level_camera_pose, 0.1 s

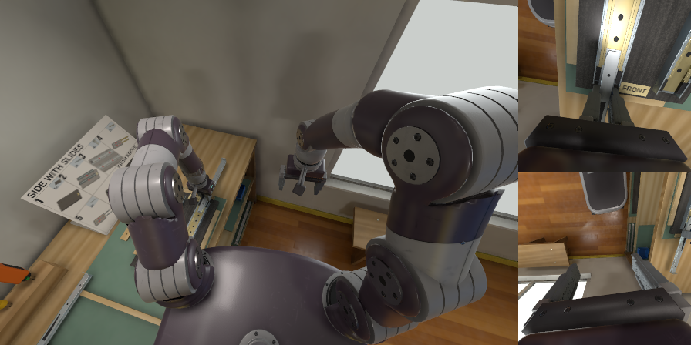R 120 554 318, 0 100 0, -99 0 15, 94. L -232 826 426, 0 100 1, -96 0 28, 19. Base. Camera 886, 0 83 56, 100 0 0
R530639330500600500401500515094 L442707357500600501404500528019 B500500500

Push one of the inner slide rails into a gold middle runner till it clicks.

L442707357500600501404500528032
